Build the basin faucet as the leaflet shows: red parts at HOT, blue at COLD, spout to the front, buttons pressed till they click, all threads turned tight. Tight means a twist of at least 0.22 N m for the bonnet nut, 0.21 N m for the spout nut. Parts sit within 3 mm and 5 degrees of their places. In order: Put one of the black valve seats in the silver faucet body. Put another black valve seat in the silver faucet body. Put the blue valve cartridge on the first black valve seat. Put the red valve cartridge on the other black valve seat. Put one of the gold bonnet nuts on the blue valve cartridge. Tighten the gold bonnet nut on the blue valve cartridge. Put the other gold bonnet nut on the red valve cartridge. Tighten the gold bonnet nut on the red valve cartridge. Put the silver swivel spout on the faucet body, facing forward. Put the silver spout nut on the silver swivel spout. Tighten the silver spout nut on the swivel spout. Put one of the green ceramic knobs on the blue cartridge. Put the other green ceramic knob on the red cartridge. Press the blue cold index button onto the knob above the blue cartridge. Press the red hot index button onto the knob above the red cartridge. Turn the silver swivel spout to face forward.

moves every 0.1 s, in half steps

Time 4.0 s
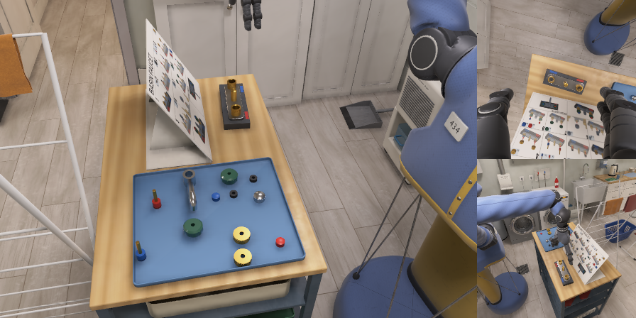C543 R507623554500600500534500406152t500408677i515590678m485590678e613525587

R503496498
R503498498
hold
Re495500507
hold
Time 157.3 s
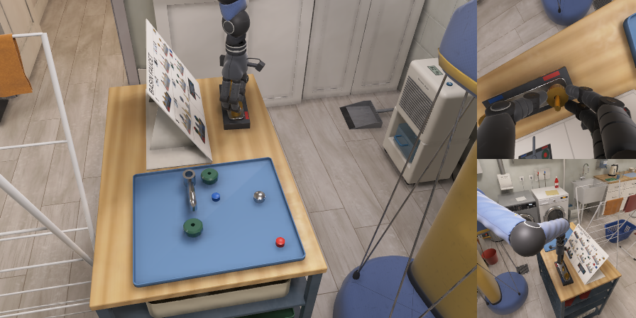C543 R503683520500600500457500410031t500472676i515525677m485526678e551546602

R502498496500592500500t500512496
R502496496500592500500e501500502
R502498496501592502500
R502498496501592502500
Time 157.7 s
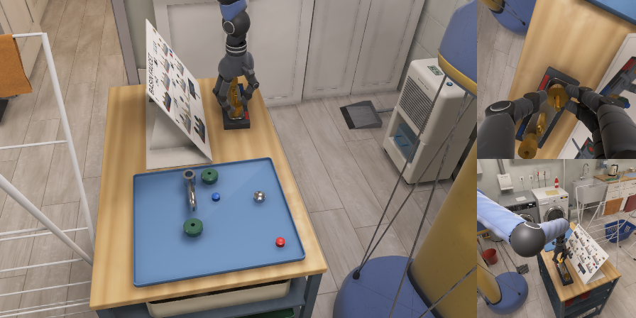C543 R503683520500600500409500459030t500472676i515525677m485526678e551547602

R502496496498594501500t500513496i500493498m500490497
R502498496498594501500e503502501
R502498496500580500500
R501496497500546500500
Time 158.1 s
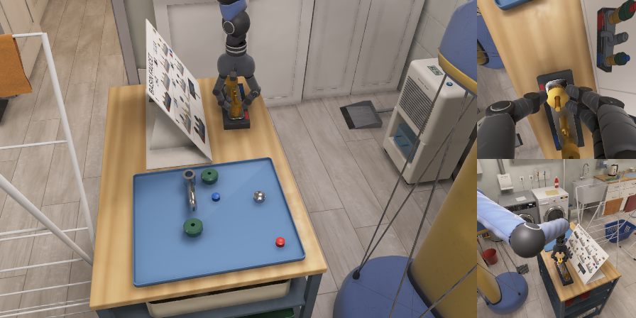C543 R503683520500600500402500521030t500473676i515525677m485526678e551547602

hold
hold
Rt500511497m500491498
R503498498500496500500t500505499i500497499m500496499
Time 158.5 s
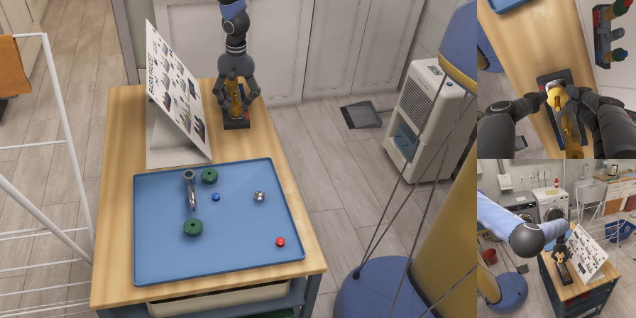C543 R503683520500600500403500522031t500472676i515525677m485526678e551547602

R503498498500486500500t500499500i500501500m500501500
R503496498501470502500t500498500i500502500m500502500
R503496501501444502500t500497500i500503500m500503500
R503498501500420500500t500497500i500504500m500503500e500496500
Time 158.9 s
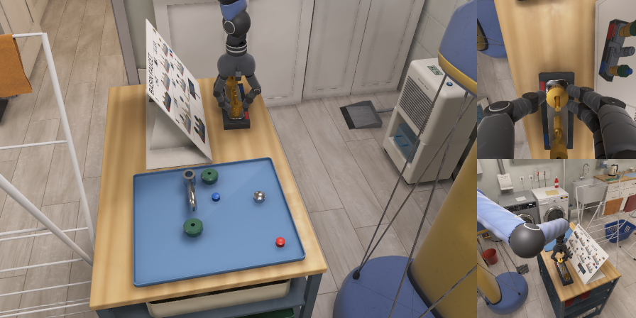C543 R503683520500600500400500490036t500469676i515528677m485529678e551548602

R503498501500408500500t500497500m500503500
R500496500500406500500i500503500m500503500
R503498501502406499500i500502500
R503498501500406500500t500499500i500502501e499496498
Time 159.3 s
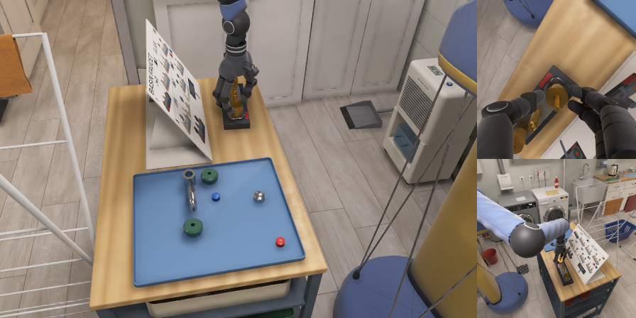C543 R502683520500600500431500427042t500467676i515531677m485532678e551547602

R502496499500408500500t500499500
R502496499500408500500
R502498499500408500500i500501500
R500496500500408500500e497492499
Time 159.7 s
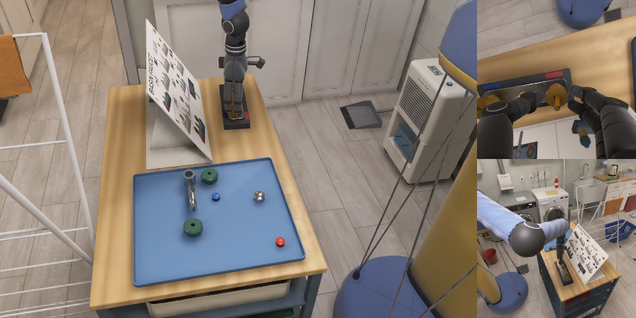C543 R502683520500600500495500400044t500466676i515533678m485533678e551546602

R502496499500408500500
R501496497500408500500
R501496497500406500500
R501496497500406500500e496496498
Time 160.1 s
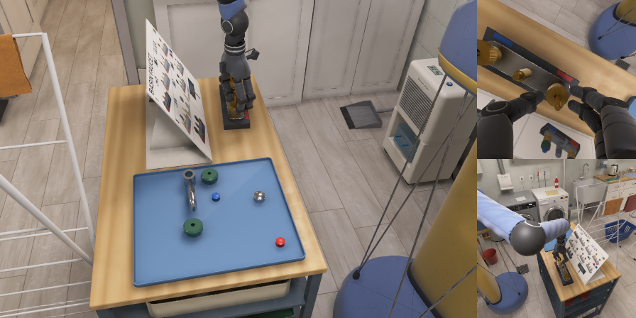C543 R502683520500600499562499421044t500466676i515533678m485533678e550545601

R501496497501408502500
R501496497501408502500
R503498498500408500500e496494498
R502498496500406500500
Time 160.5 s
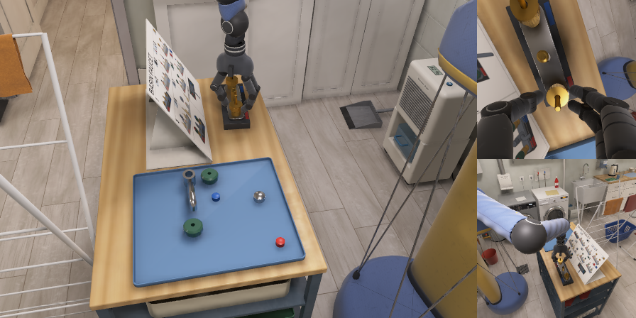C543 R502683520500600500598500481044t500466676i515533678m485533678e549544601

R502496495500408500500
R503496498500408500500
R503496498500408500500
R503498498500408500500e496494498
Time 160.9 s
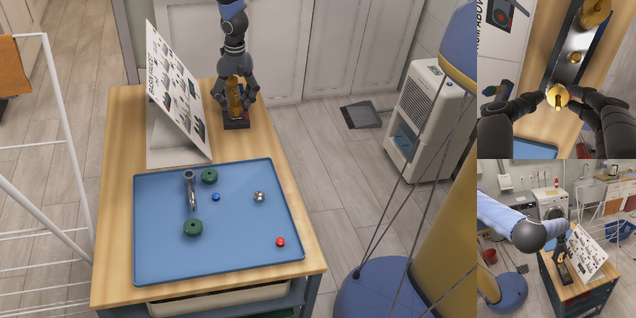C543 R502683520500600500587500549044t500466676i515533678m485533678e549544600

R502498496500408500500
R502496496500408500500
R506496499500406500500
R504496500500408500500e501496502
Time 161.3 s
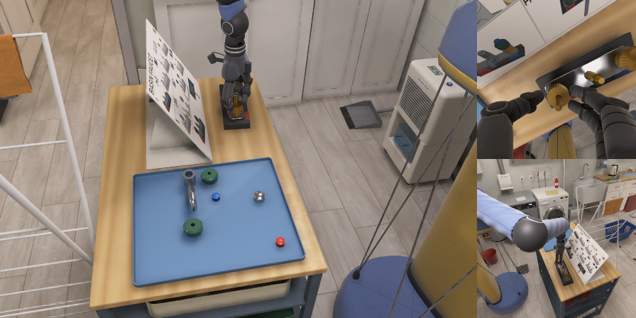C543 R502683519500600500534500594044t500466676i515533678m485533678e548543600

R504496500500408500500
R503496498500406500500e497492499
R506498499500408500500
R503496498500408500500
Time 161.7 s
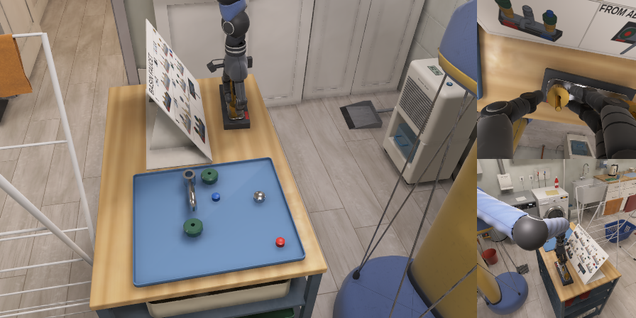C543 R502683519500600500464500593044t500466676i515533678m485533678e548541599

R504498500500418500500
R503498501500456500500
R503496501500488500500
R503496498
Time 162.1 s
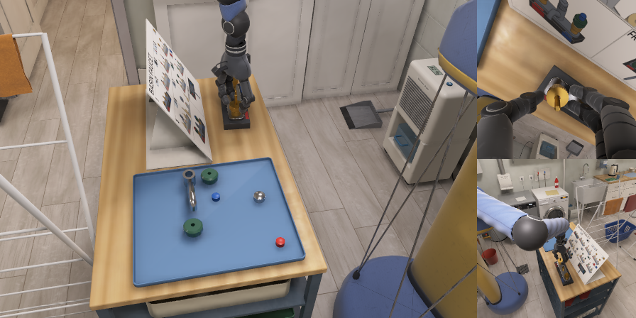C543 R502683520500600500439500579044t500466676i515533678m485533678e548542600

R503496498500500500500
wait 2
Rt500504500i500495500m500495500
R502498499500502500500
R503498498500504500500t500504500i500495500m500495500
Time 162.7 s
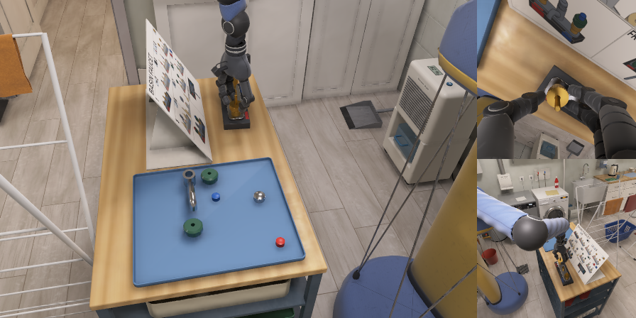C543 R502683520500600500439500580037t500469676i515529678m485529678e548542600

R503496498500506500500t500501500i500499500m500499500
R502496499501516502500t500506499i500495499m500495499
R501498497501530502500t500515495i500489496m500488496e497498499
R502498496500556500500t500519493i500485495m500485495
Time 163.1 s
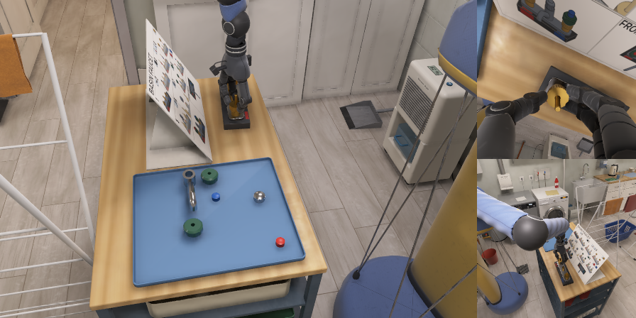C543 R502683519500600500455500589031t500473676i515526677m485527678e548541600

R501496497500580500500t500515495i500488497m500487496
R502496499500590500500t500516495i500487497m500485496e502502503
R502496499500592500500
R501496497501592502500
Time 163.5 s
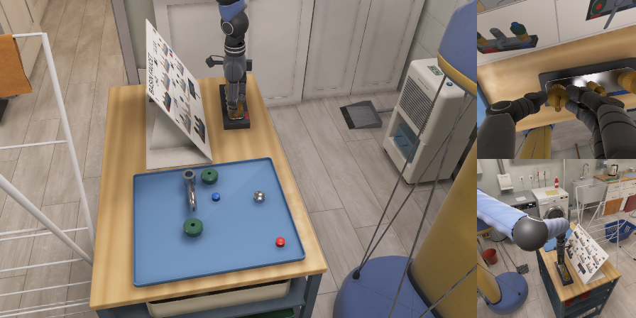C543 R502683520500600500522500598030t500474676i515526678m485527678e548542600

R502496499501592502500t500515495i500488496m500486496
R502496499500592500500t500512496i500490497m500488497e502500503
R503496498498592501500t500511496m500489497
R502496496500592500500t500510497i500491498m500490497
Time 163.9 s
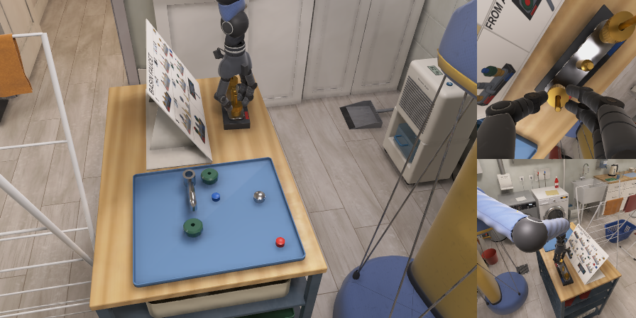C543 R502683520500600500574500567030t500473676i515526678m485527678e549543600

R503496498500594500500i500491498
R501496497501592502500e505506504
R503496498501592502500
R502498496500594500500t500510497i500492498m500491498e501502502
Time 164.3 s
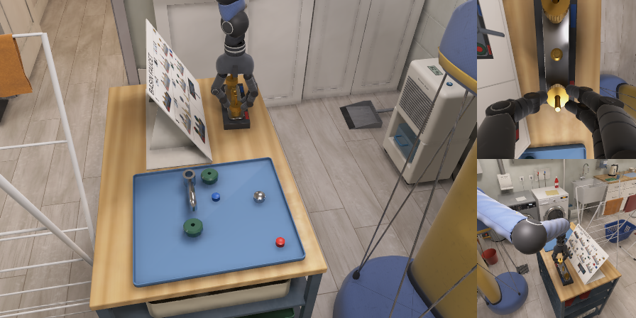C543 R502683520500600500600500494031t500472676i515526678m485526678e549544601

R502498496498592501500t500510497i500493498
R501496497500592500500m500492498
R503496498500592500500t500509497e500500500
R502498496501594502500
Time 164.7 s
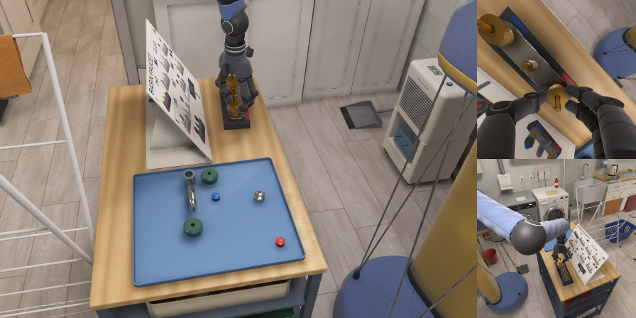C543 R502683521500600500571500430031t500472676i515526678m485526678e550545601

R502496496501592502500i500494498m500493498
R502496496500592500500
R502498496498594501500
R503496498500594500500t500511497i500493498m500492498e505502504
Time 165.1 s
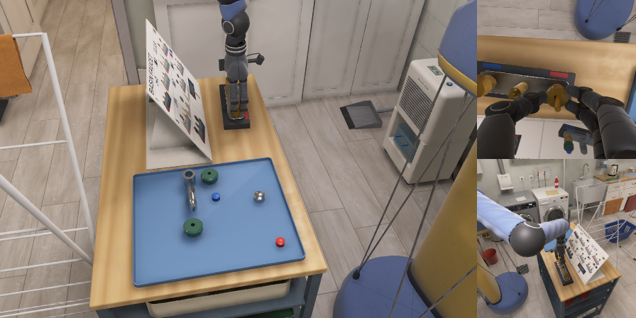C543 R502683521500600500508500400031t500472676i515525678m485526678e551546602

R503496498500592500500t500512497
R502498496500592500500
R502496496501594502500e501500502
R502496496501594502500t500511497
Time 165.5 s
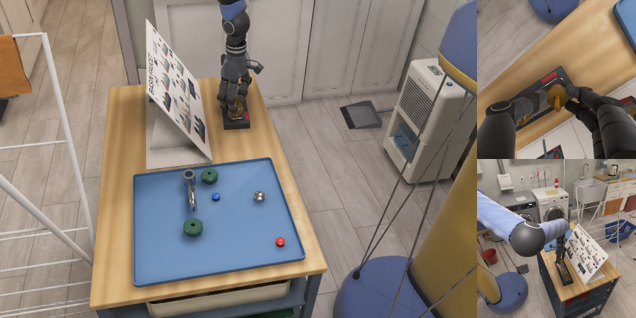C543 R503683520500600500441500419031t500472676i515525678m485526678e551546602

R502496496500592500500t500510497i500494498m500493498
R502498496498592501500t500509497i500495499
R502498496498594501500m500494498e503502501
R502496496500592500500t500508497i500496499
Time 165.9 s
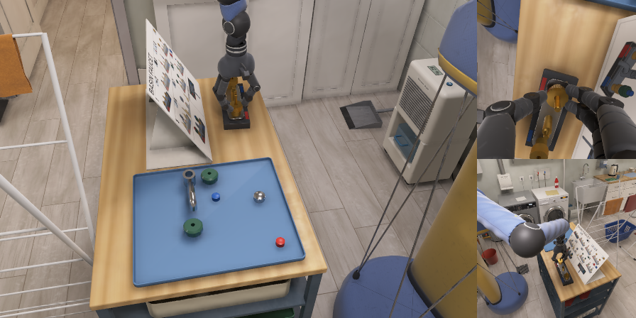C543 R503683520500600500403500477031t500472676i515525678m485526678e551547602

R502496496500592500500
R502498496500580500500t500510497i500495498m500493498
R503496498500546500500t500510497i500494498m500491498
Rt500511496i500493498
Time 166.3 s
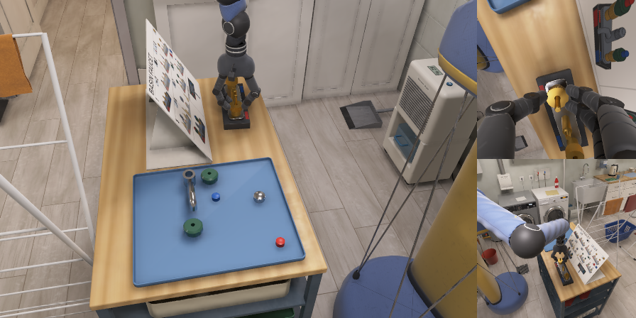C543 R503683520500600500403500523031t500472676i515525677m485527678e551548602

Rm500490497
R503496498501500502500t500511497
hold
R502496499500500500500i500492498
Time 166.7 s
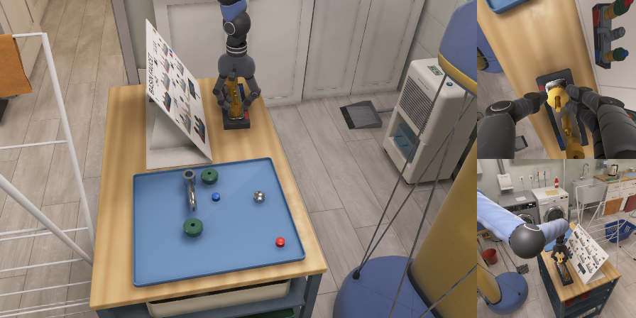C543 R503683520500600500403500523031t500473676i515526678m485527678e551548602

Rt500507498i500495499m500493498
R502496499500498500500t500502500i500499500m500498500
R503496498500494500500t500499500i500501500m500501500
R503498498500484500500t500498500i500503500m500503500
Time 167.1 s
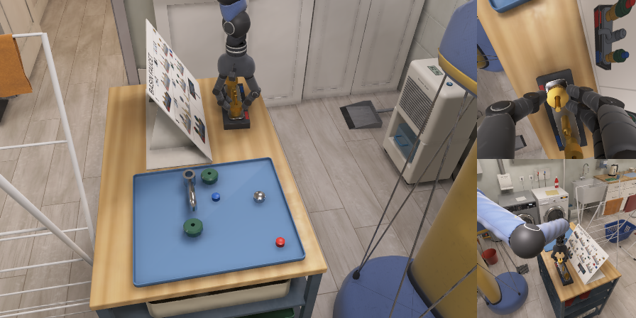C543 R503683520500600500402500520034t500471677i515527678m485528678e551548602

R502498499500466500500t500497500i500504500m500504500
R503496501500438500500t500496500i500504500m500504500e499496498
R503496501500418500500
R502496499500408500500i500502500
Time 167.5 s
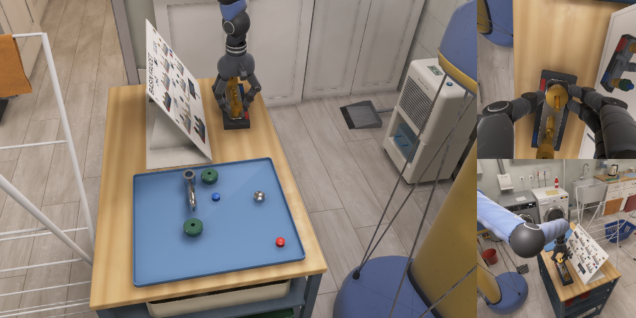C543 R503683520500600500403500478041t500468677i515531678m485532678e551547602

R503498501500406500500t500499500i500502500e500498500
R503498501500406500500t500499500
R500496500500408500500t500499500
R503496501500406500500e499496498
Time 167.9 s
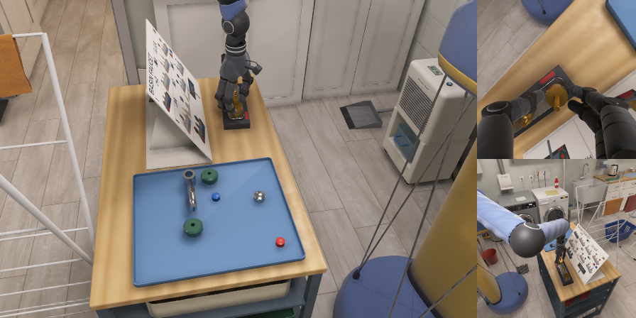C543 R502683520500600500449500414043t500466677i515532678m485533678e551547602

R502498499500406500500
R502498499500406500500
R502496499500406500500e496494498
R501496497500406500500
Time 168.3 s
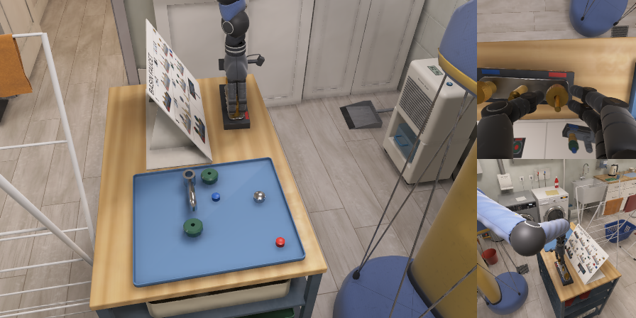C543 R502684520500600500518500402044t500466677i515533678m485533678e551546602

R501496497501406502500
R502496499500406500500
R501496497500404500500e495496496
R501498497500406500500
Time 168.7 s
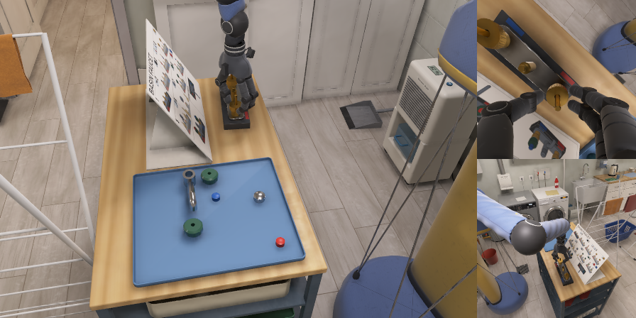C543 R502683520500600500579500438044t500466677i515533678m485533678e550545601

R501498497500406500500
R502496496500406500500
R502496496500406500500e496496498
R502496496500406500500
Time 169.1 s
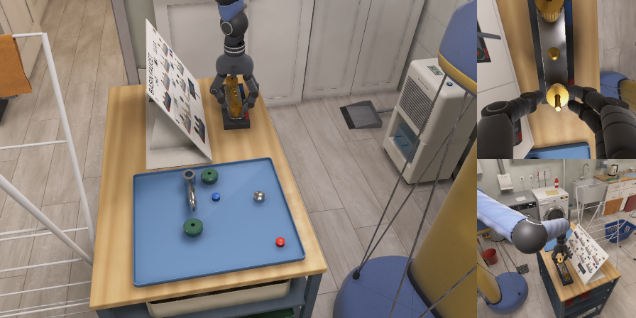C543 R502683520501600500600499505044t500466677i515533678m485533678e549544600

R502496496501406502500
R503498498500406500500e497494499
R503496498500408500500
R503496498500420500500
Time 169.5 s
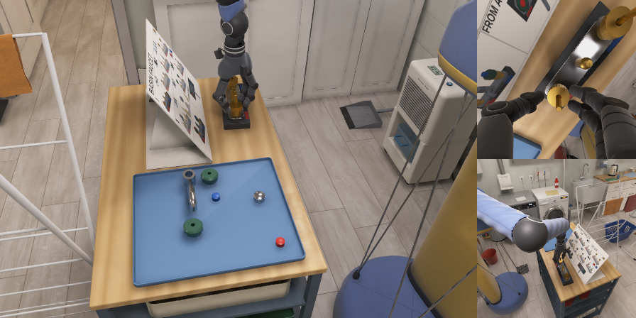C543 R502683519500600500573500569044t500466677i515533678m485533678e548543600

R504498500500454500500
hold
hold
Rt500502500i500498500m500498500
R503496498500502500500t500505500i500495500m500494500
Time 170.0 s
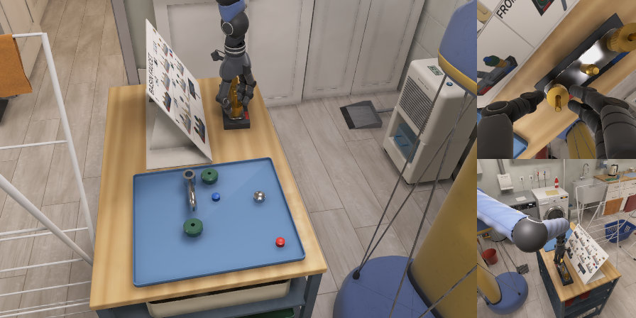C543 R502684520500600500563500577043t500466677i515532678m485532678e548543600

R503496498500504500500
R502496499500506500500t500505500i500495500m500494500
R502496499500516500500t500505500i500495500m500498500
R501496497500530500500t500505500i500500499m500499500
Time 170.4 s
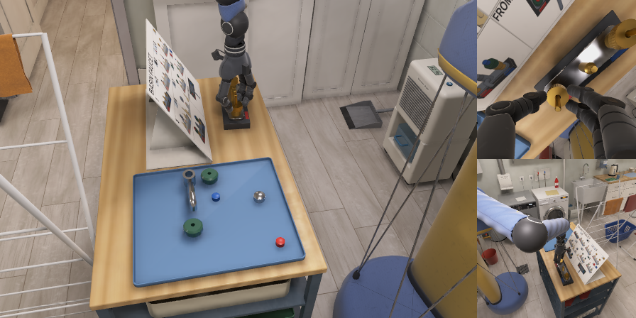C543 R502683520501600500566500575034t500471677i515528678m485528679e549543600

R502498499501556502500t500510497i500492498m500490497e501500502
R502498499501580502500t500519492i500484495m500482494
R503496501500592500500t500523490i500480494m500478493
R503496501500594500500t500527488i500477492m500477491e505504504
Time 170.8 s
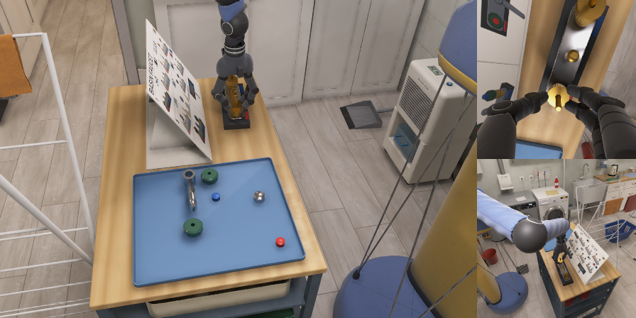C543 R502684520500600500596500527029t500474676i515527678m485526678e549544600

R503496501500594500500t500528487i500477491m500477491
R503496501501594502500
R504496500501596502500e505504504
R504496500500594500500
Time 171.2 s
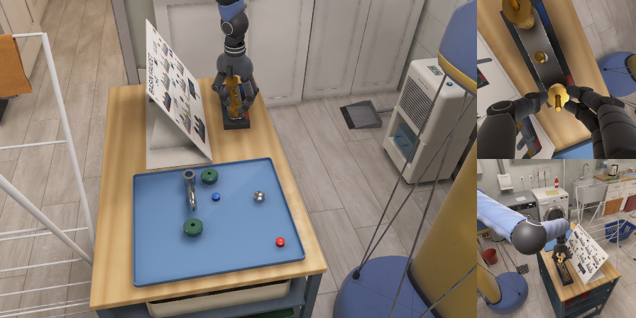C543 R502684520500600500590500456029t500474676i515526677m485525678e550545601

R504496500500594500500
R504496500500594500500e504504502
R506496499500594500500
R505496497501594502500
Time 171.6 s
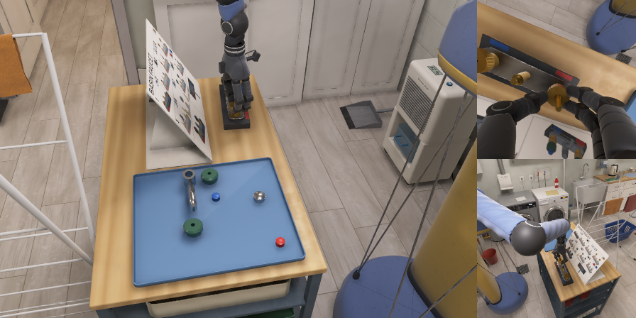C543 R502684521500600500538500408029t500474676i515526677m485525677e550546601

R505496497501594502500e500500500
R505496497500594500500
R505496497500594500500
R505496497500596500500
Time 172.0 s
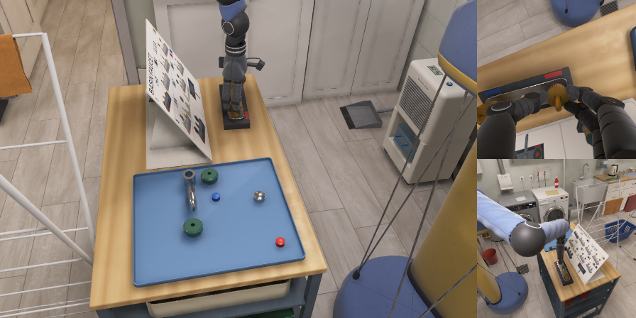C543 R502684521500600500468500405029t500473676i515526677m485524677e551546602

R504494495500594500500e501500502
R506496494500594500500
R503494494500594500500
R503494494500594500500
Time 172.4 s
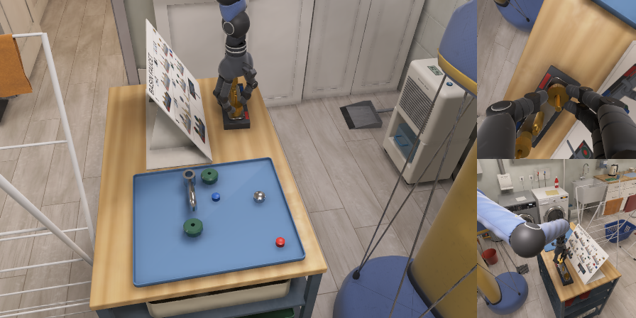C543 R502684521500600500413500450029t500473676i515526677m485524677e551547602

R503496494501592502500e501502502
R503494494501578502500
R502496496500562500500t500529487i500480493m500477492
R500496500500544500500
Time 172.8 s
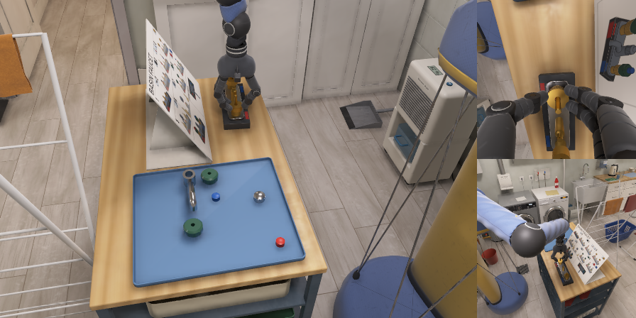C543 R503684519500600500400500507028t500474676i515522676m485528678e551548601

R500496504500528500500i500484494m500472490
R501496506500514500500i500487495
R504496507501506502500
hold
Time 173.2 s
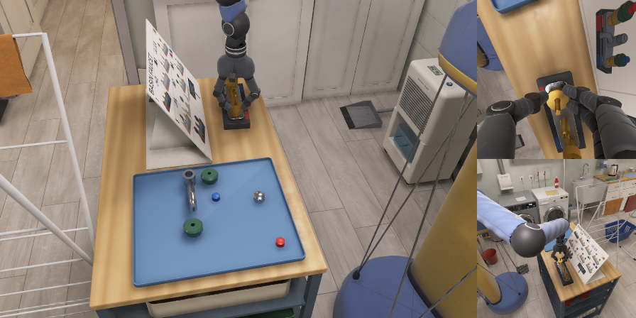C543 R502684519500600500402500519027t500474675i515520676m485529678e551548601

R504496507500502500500
hold
Rt500521492i500490497m500478493
Rt500507498i500497499m500492498
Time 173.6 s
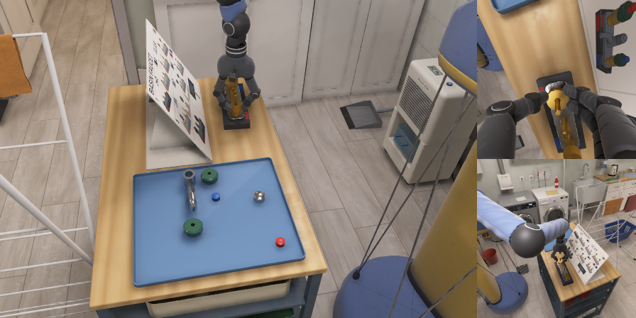C543 R502684519500600499402500519028t500474675i515521676m485529678e551548602

Rt500499500i500501500m500501500
Rt500498500i500501500m500502500
Rt500497500i500501500m500503500
Rt500497500i500501499m500504500
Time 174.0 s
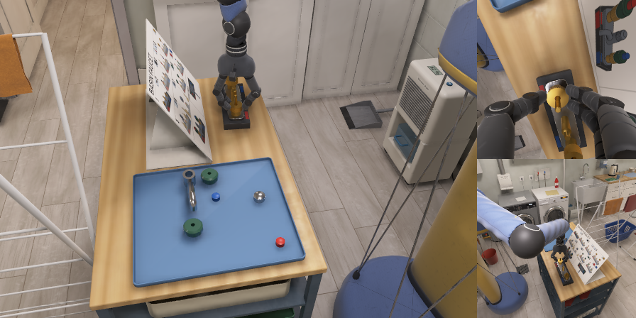C543 R503684520500600500402500520035t500470676i515526677m485531679e552548602

R503498501t500495500i500506500
Ri500508500
Ri500508501m500500499
Ri500504501
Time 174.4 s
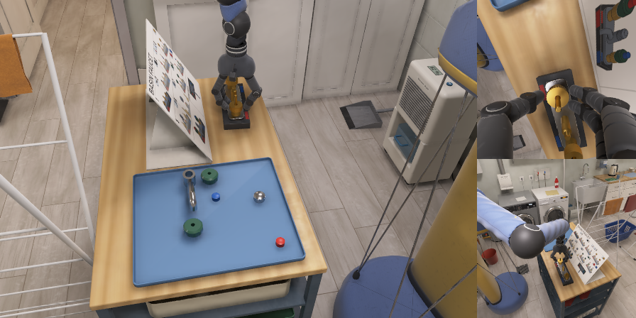C543 R503684520500600500402500520044t500466676i515533678m485533678e552548602

Rt500499501i500501501
Ri500499500
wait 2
R502476499
R502458496
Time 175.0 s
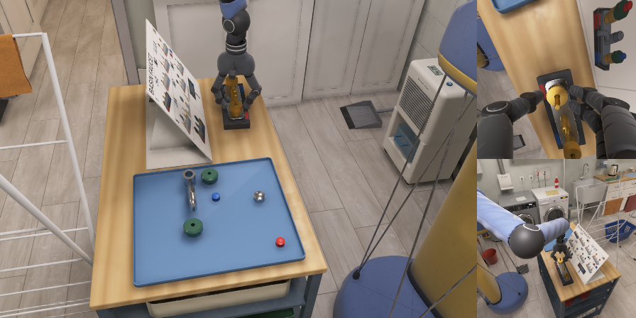C543 R502681520500600500402500520045t500465677i515533678m485533678e552548602

R502454487
R501462474500496500500e488490491
R500472459502474499500e473492481
R499484450502448499500e462498469
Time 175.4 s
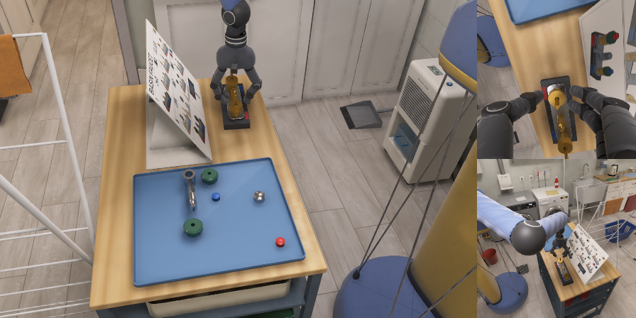C543 R502674513500600500400500506045t500465677i515533678m485533678e550545601

R501494444502422499500e456498463
R501496444502404499500e460502465
R501494444502398499500e458500462
R501496444502398499500e456496458
